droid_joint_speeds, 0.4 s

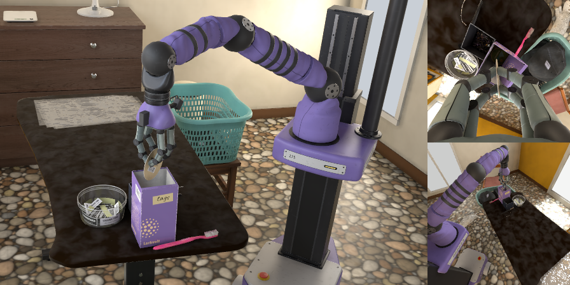R joints 44 58 54 53 -44 85 -85, 646 -251 223, 0 0 -100, 16 99 0, 0, tips 19 -8 146, 18 4 146, -18 6 146, -18 -5 146. Torso joints 500. Camera 1627 326 824, -83 -36 -43, -43 90 8

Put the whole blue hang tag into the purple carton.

[0.03, 0.10, -0.07, 0.19, -0.04, -0.25, 0.06, 1.00, 0.000, 0.000, 0.000, 0.000, 0.000, 0.000, 0.000, 0.000, 0.000, 0.000, 0.000, 0.000, 0.000]
